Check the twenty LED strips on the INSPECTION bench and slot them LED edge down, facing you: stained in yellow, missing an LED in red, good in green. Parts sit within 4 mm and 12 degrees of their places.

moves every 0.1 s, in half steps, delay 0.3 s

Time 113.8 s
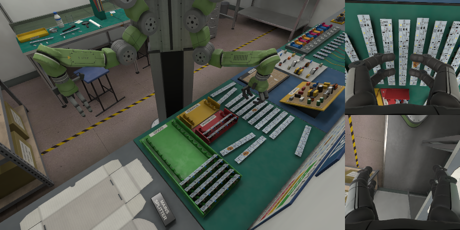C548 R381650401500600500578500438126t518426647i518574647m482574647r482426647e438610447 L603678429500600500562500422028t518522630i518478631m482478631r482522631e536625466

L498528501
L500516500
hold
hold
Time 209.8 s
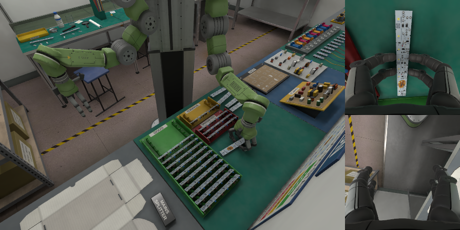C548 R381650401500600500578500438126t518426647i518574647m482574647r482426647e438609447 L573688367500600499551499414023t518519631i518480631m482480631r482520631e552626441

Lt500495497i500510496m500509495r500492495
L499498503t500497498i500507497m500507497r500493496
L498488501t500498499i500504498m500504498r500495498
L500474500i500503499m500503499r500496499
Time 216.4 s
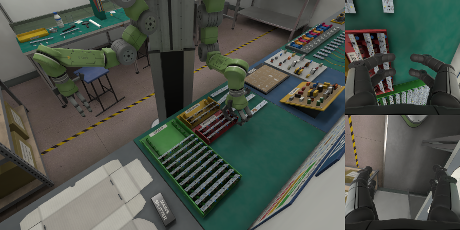C548 R381650401500600500578500438126t518426647i518574647m482574647r482426647e438609447 L572668386515597480557474422028t518522630i518479630m482478630r482522631e544626471

L583502578514502508500
L579502583512500509500
L577508584512500509500
L573514582513500506500
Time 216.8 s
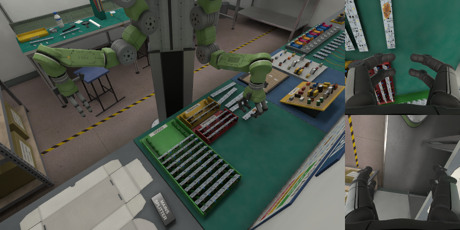C548 R381650401500600500578500438126t518426647i518574647m482574647r482426647e438609447 L591668399508599489558486419028t518522630i518479630m482478630r482522631e542625466

L563528572511500507500
L551540556510500505500
L530542533
L512534516
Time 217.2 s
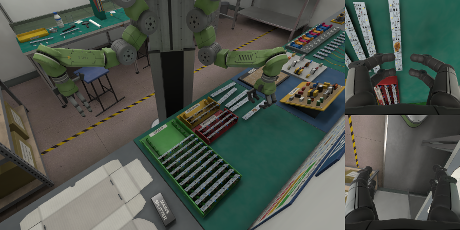C548 R381650401500600500578500438126t518426647i518574647m482574647r482426647e438609447 L606670415502600496558496419028t518522630i518479630m482478630r482522631e544624462

L501520506
hold
hold
hold
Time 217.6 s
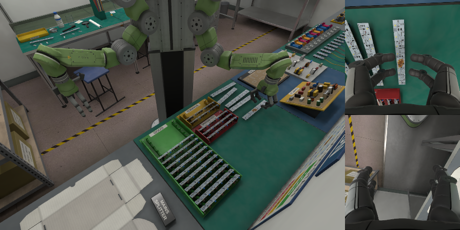C548 R381650401500600500578500438126t518426647i518574647m482574647r482426647e438609447 L612678421500600500558500418028t518522630i518479630m482478630r482522631e546625460

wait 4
L500502500
hold
hold
hold
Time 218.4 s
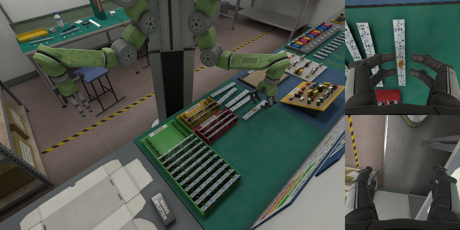C548 R381650401500600500578500438126t518426647i518574647m482574647r482426647e438609447 L612678421500600500558500418028t518522630i518479630m482478630r482522631e546625460

L495508503500496500500
L490520504500494500500
L489534502500492500500
L491538501498492501500
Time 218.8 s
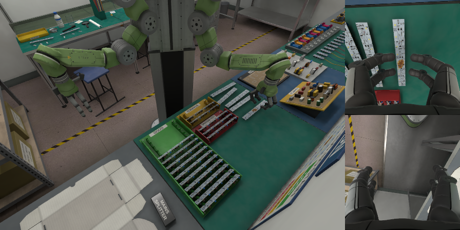C548 R381650401500600500578500438126t518426647i518574647m482574647r482426647e438609447 L612678421500600500558500418028t518522630i518479630m482478630r482522631e546625460

L494534501
L499526503
L501516502
hold
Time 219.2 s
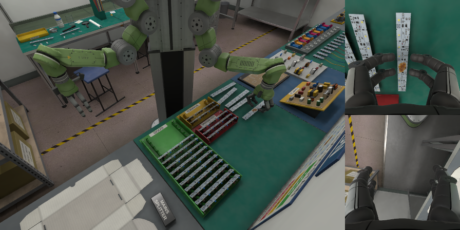C548 R381650401500600500578500438126t518426647i518574647m482574647r482426647e438609447 L610684421500600500562500422028t518522630i518479630m482478630r482522631e544626461

hold
hold
hold
hold
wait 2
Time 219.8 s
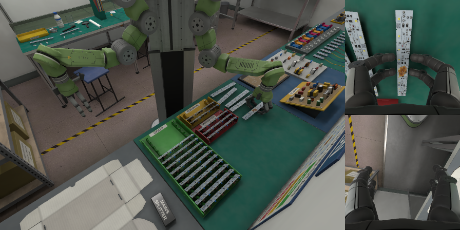C548 R381650401500600500578500438126t518426647i518574647m482574647r482426647e438609447 L610688421500600499562500422028t518522630i518479630m482478630r482522631e544627462

hold
Le498494501
Lt500495500i500503500m500503500r500496500
L499500503t500493500i500504500m500505500r500495500
L500500504502500499500i500504501r500495500
Lt500501500i500501501m500505501r500495500
Lt500501499i500502499m500502499r500497499
Lt500498498i500506497m500505497r500495497
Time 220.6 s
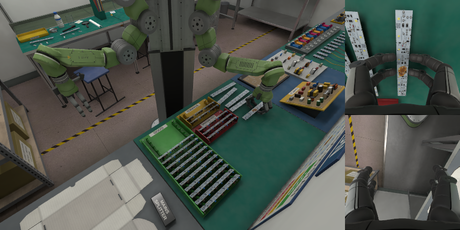C548 R381650401500600500578500437126t518426647i518574647m482574647r482426647e439609447 L610688421500600499562500422025t518520631i518480630m482479630r482520631e544626462

Lt500495497i500509495m500508495r500491495
L500500500t500496498i500507496m500507496r500492495
L499496498t500499500i500503499m500503499r500496498
L499486498
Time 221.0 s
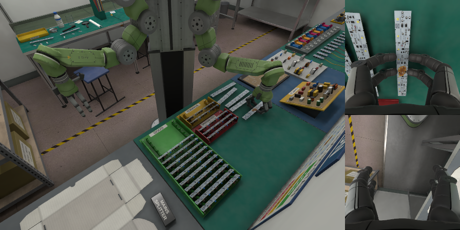C548 R381650401500600500578500438126t518426647i518574647m482574647r482426647e439609447 L610688422500600500562500422021t518518630i518481630m482482630r482518631e544626462

L500466500t500499499
L501440502
L496420498
L482410485497500499500
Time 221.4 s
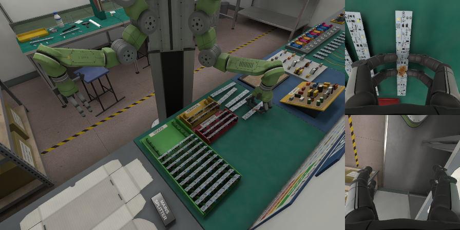C548 R381650401500600500578500438126t518426647i518574647m482574647r482426647e439609447 L609687421500600500563500422019t518517630i518483630m482483630r482516630e544626462

L463416471493500497500
L439448450490500492500e473488526
L421480436487500489500e466498540
Re500500500 L412496429480500486500e465506554
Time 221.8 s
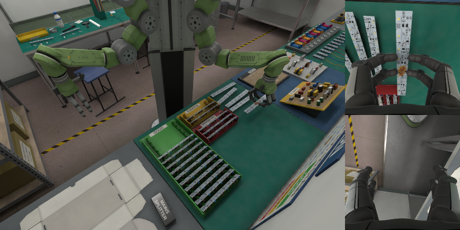C548 R381650401500600500578500438126t518426647i518574647m482574647r482426647e439609447 L608672420501600499562499422019t518517630i518483630m482483630r482516630e544623462

L411500430475500482500
L413502434471500480500
L419502437469500477500
L429502445467500476500
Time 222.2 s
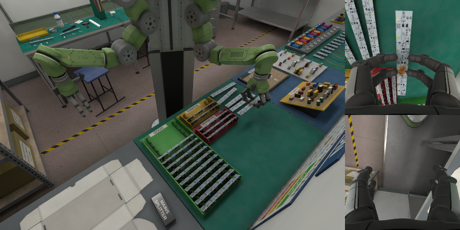C548 R381650401500600500578500438126t518426647i518574647m482574647r482426647e439609447 L594665408509599490562487423019t518517630i518483630m482483630r482516630e538622469

L435502451467500476500
L441502457468502478500
L444502459467502476500r500498500
L449504463467502476500
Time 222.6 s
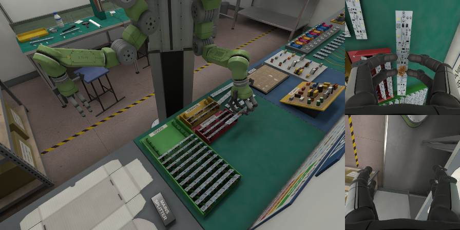C548 R381650401500600500578500438126t518426647i518574647m482574647r482426647e439609447 L577665395525592471558462428019t518517630i518483630m482483630r482516630e538623484

L453506465468502478500
L463508474475502482500
L473508483483500487500
L488506491
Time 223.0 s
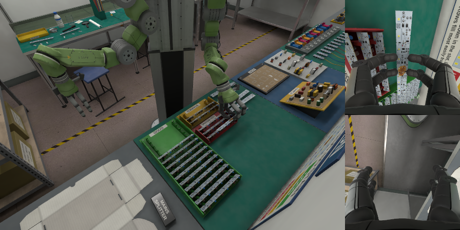C548 R381650401500600500578500438126t518426647i518574647m482574647r482426647e439609447 L567665387538580454550440437019t518517629i518483630m482483630r482517630e549623492

L496502498
L501500502498502501500
hold
hold
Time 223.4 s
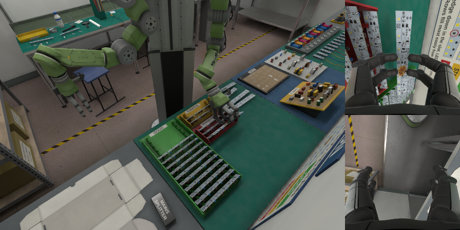C548 R381650401500600500578500438126t518426647i518574647m482574647r482426647e439609447 L561666381547567442542426448019t518518629i518483630m482483630r482517630e556624490

hold
B498499500
B491494500
B480487500
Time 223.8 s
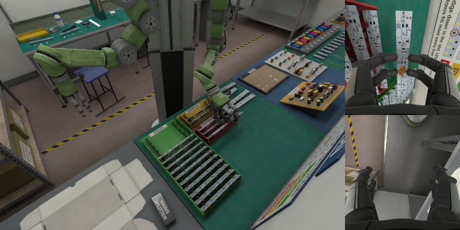C548 R381650401500600500578500438126t518426647i518574647m482574647r482426647e439609447 L560666381546567441542425448019t518518629i518483630m482483630r482517630e556624491

B468478500
B457472500
B450467500
B447466500
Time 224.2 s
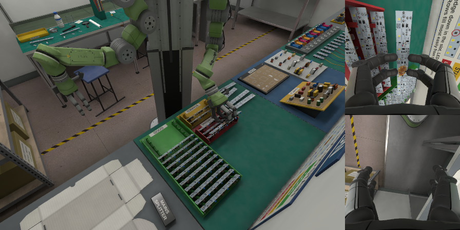C548 R379650404499600501578501438126t518426647i518574647m482574647r482426647e436609451 L558667385546567442542426447019t518518629i518483630m482483630r482517630e554624494

B449467499
B455471499
Lt500498499 B464476500
B476484500
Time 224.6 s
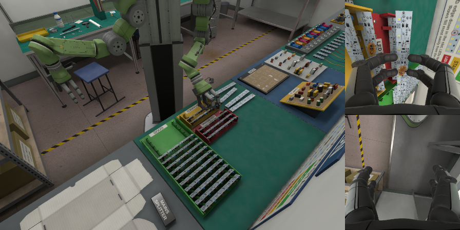C548 R364650423500600500578500437126t518426647i518574647m482574647r482426647e422609469 L544666404546566441541425448019t518518629i518483630m482483630r482517630e540623513

Lm500503498 B488492500
hold
hold
hold
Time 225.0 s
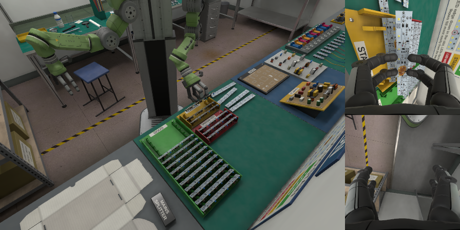C548 R352650439500600500578499437126t518426647i518574647m482574647r482426647e411609484 L532666420546566441541425448019t518517629i518483630m482483630r482517630e528624528

hold
hold
hold
hold
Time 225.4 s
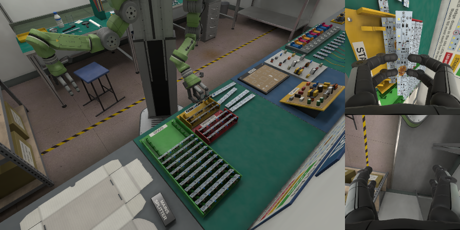C548 R353650438500600500578500437126t518426647i518574647m482574647r482426647e410609485 L533667418546567442542426448019t518517629i518483630m482483630r482517630e528624528

hold
hold
L498510501499500498500m500503499
L495520503496500498500
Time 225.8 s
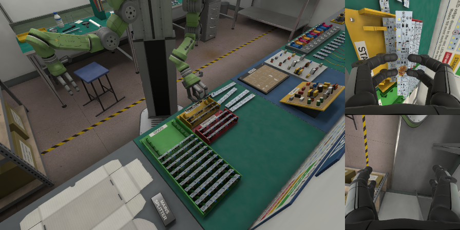C548 R353650439500600500578500437126t518426647i518574647m482574647r482426647e410609485 L532666419546566441541425448019t518517629i518483630m482483630r482517630e528624528

L495534503
L497542502
L498538501
L500528500
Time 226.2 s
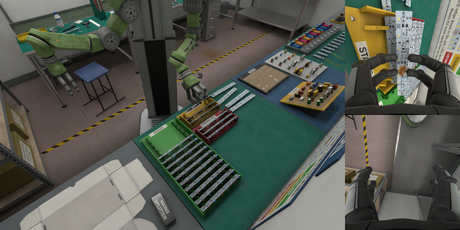C548 R353650438500600500578500437126t518426647i518574647m482574647r482426647e410609485 L532669419547566441541424449019t518517629i518483630m482483630r482517630e529624528

L501514502
hold
hold
hold
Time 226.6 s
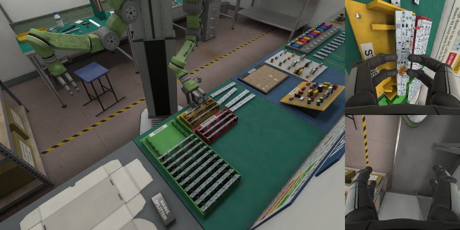C548 R353650439500600500578500437126t518426647i518574647m482574647r482426647e410609485 L531676419547565441541424449019t518517629i518483630m482483630r482517630e529625528

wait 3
L499506503
L497512507
L495516510
L493516511
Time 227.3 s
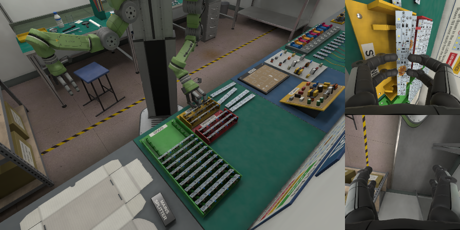C548 R353650439500600500578500437126t518426647i518574647m482574647r482426647e410609485 L531677419547565440541424449019t518517629i518483630m482483630r482517630e529625528

L493516511
L494512509
L497508507
hold
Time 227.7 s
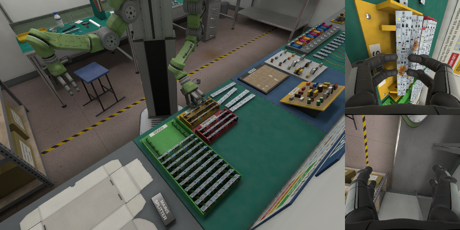C548 R353650439500600500578500437126t518426647i518574647m482574647r482426647e410609485 L530679421547565440541424449019t518517629i518483630m482483630r482517630e530625528

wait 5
Lt500499499i500501499m500501499r500498499
L501502502t500500501i500501500m500501500r500499500
Lt500501500i500499500m500499500r500501500
Lt500502500i500498500m500498500r500502500
L499496505t500503500i500497500m500497500r500503500
L495488510t500503500i500496500m500496500r500503500
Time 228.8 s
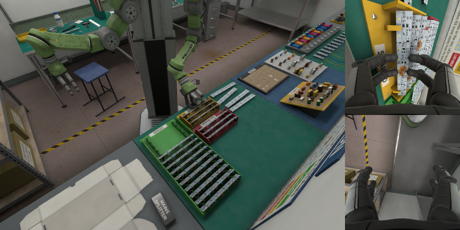C548 R353650439500600500578500437126t518426647i518574647m482574647r482426647e410609485 L529681422547565440541424449019t518518630i518483629m482484630r482517631e531624528

L487478517r500503500
L483474522m500497500
L484478519i500498501m500498501
L491486515t500500501
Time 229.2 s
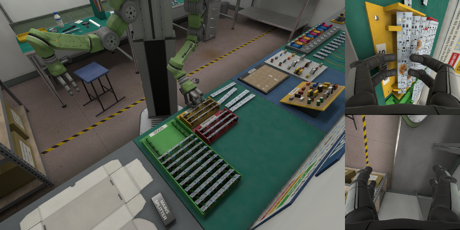C548 R353650439500600500578500437126t518426647i518574647m482574647r482426647e410609485 L528680423547565440541424449025t518521630i518481629m482481630r482520631e532624528

L495492508
hold
hold
hold
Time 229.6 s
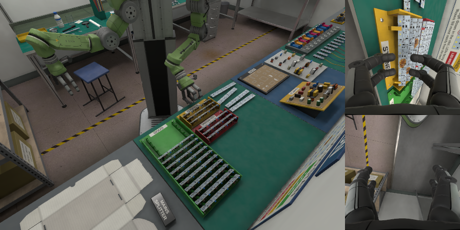C548 R353650439500600500578500437126t518426647i518574647m482574647r482426647e410609485 L525676427547565440541424449028t518522630i518479630m482478630r482522631e537623528

B496497500
B487489500
B476479500
B468474500
B469475500
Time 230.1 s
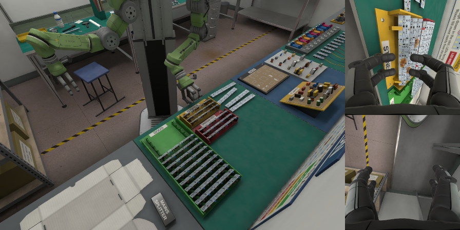C548 R352650439500600500578500437126t518426647i518574647m482574647r482426647e410609485 L525676427547565441541424449028t518522631i518478630m482478631r482522631e537623528

B478482500
hold
hold
hold
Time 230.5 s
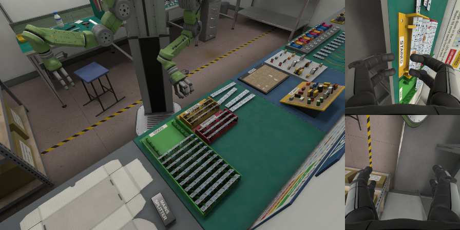C548 R341650452500600500578499437126t518426647i518574647m482574647r482426647e400609496 L513675440547565440540424449028t518522631i518478630m482478631r482522631e528623539

hold
hold
hold
hold
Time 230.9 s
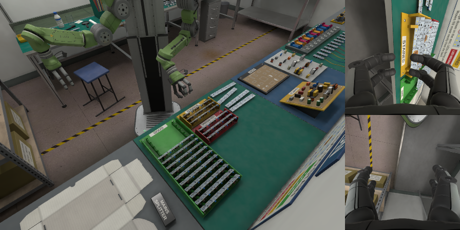C548 R342650450500600500578501437126t518426647i518574647m482574647r482426647e398609498 L514676439547566441541424449028t518522631i518478630m482478631r482522631e524623541

hold
hold
hold
L503490498
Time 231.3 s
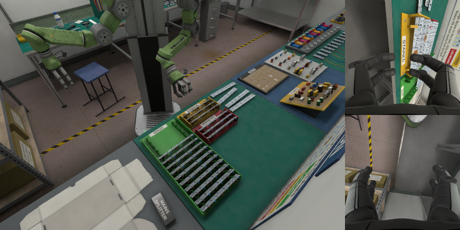C548 R340650452500600500578500437126t518426647i518574647m482574647r482426647e398609498 L513675440547565440540424449028t518522631i518478630m482478631r482522631e525623541

L503474501504500502500
L505464504510500508500
L510464505518500515500
L515474505526500519500
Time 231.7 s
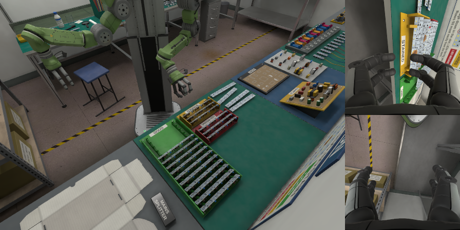C548 R341650451500600500578500437126t518426647i518574647m482574647r482426647e398609498 L513674440547565441541424449028t518522631i518478630m482478631r482522631e525623541

L518488503530500522500
L522496505530500522500
L527498507528502523500
L535498511529502524500
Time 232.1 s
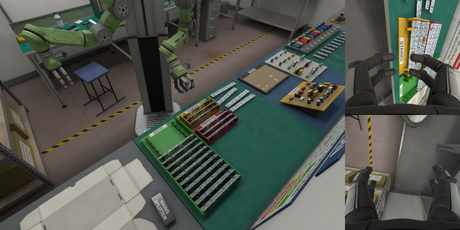C548 R341650452500600500578500437126t518426647i518574647m482574647r482426647e398609498 L515669441540576449547435440028t518522631i518478630m482478631r482522631e519622544

L543498516531502523500
L553498521530502522500
L563498527530502522500
L579498534529500520500
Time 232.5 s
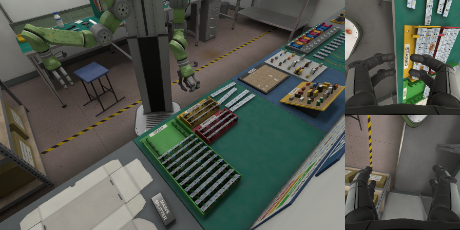C548 R341650451500600500578500437126t518426647i518574647m482574647r482426647e398609498 L521669443524592469556460427028t518522631i518478630m482478631r482522631e507623540

L591498538526500519500
L600500544521502515500
L603502545516502511500
L598510545513502506500
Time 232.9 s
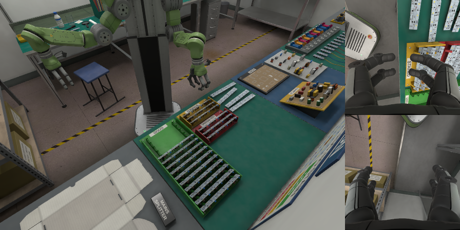C548 R341650451500600500578500437126t518426647i518574647m482574647r482426647e398609498 L534668449509599488560485421028t518522631i518478630m482478631r482522631e499624528

L593520544509500504500
L584526542
L577528537504500500500
L566530532
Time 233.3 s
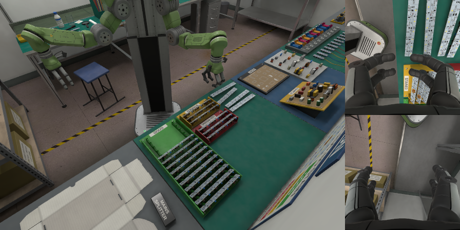C548 R341650451500600500578500437126t518426647i518574647m482574647r482426647e398609498 L554670458500600497560498420028t518522631i518478630m482478631r482522631e502622515

L559528527
L544522522
L531516516
L515508509
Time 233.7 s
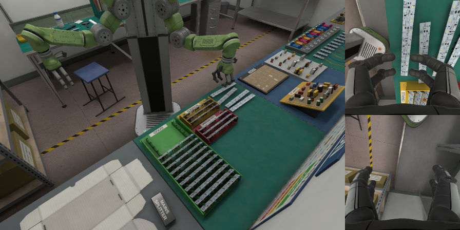C548 R341650451500600500578500437126t518426647i518574647m482574647r482426647e398609498 L570675465499600499560500420028t518522631i518478630m482478631r482522631e507623510

L505502504
hold
hold
hold
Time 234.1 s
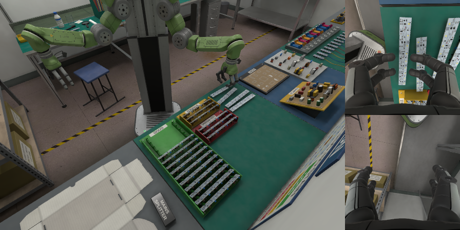C548 R341650451500600500578500437126t518426647i518574647m482574647r482426647e398609498 L575678467499600500560500420028t518522631i518478630m482478631r482522631e511624508

L499510498500502500500
L501522497
L501532497501502497500
L501538497501502497500
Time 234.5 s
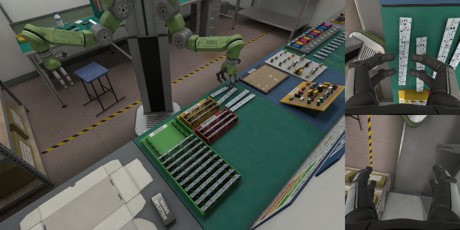C548 R341650451500600500578500437126t518426647i518574647m482574647r482426647e398609498 L575678467500600500560500420028t518522631i518478630m482478631r482522631e510624508

L499534498
L500526500
L499514503
hold
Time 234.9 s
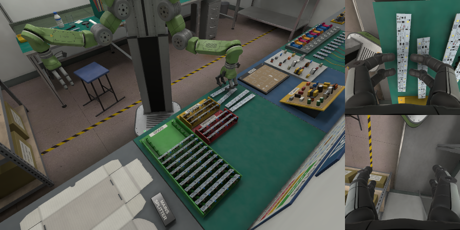C548 R341650451500600500578500437126t518426647i518574647m482574647r482426647e398609498 L575685466500600501558500419028t518522631i518478630m482478631r482522631e510625508

hold
hold
hold
hold
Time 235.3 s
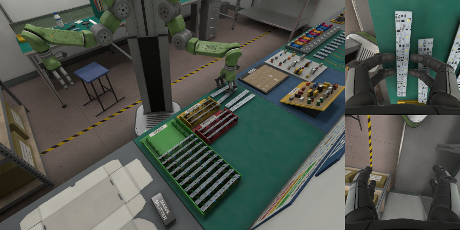C548 R341650451500600500578500437126t518426647i518574647m482574647r482426647e398609498 L575688466501600500558500419028t518522631i518478630m482478631r482522631e510626508

hold
L500500500498500501500t500495500i500505500m500505500r500495500
L500502500
Lt500495500m500505500r500495500
Lt500502500i500499500m500501500r500498500
L499502503501500502500t500500499i500503498m500503498r500497498
Lt500498498i500506497m500505497r500495497
Lm500506497r500494497
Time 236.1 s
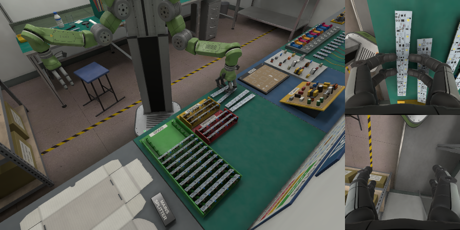C548 R341650451500600500578500437126t518426647i518574647m482574647r482426647e398609498 L575688466501600499558499419021t518518631i518481631m482481631r482519631e510626508

L500498500i500504499m500505498r500495498
L500488500
L500474500
L501448502
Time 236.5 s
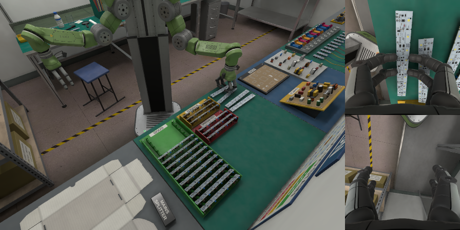C548 R341650451500600500578500437126t518426647i518574647m482574647r482426647e398609498 L575688466500600500558500419020t518518630i518482629m482482630r482518630e510626508

L498424501500502500500
L495406491499508498500
L486402478499518498500
L468422447496540498500
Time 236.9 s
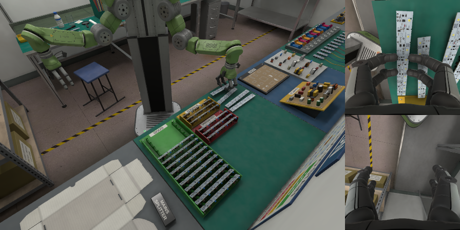C548 R341650451500600500578500437126t518426647i518574647m482574647r482426647e398609498 L575683466500600500558500419019t518518630i518483630m482483630r482517630e510625508

L451450420495564496500
L440478406496576493500
L438492402495580491500
L437500400494580490500
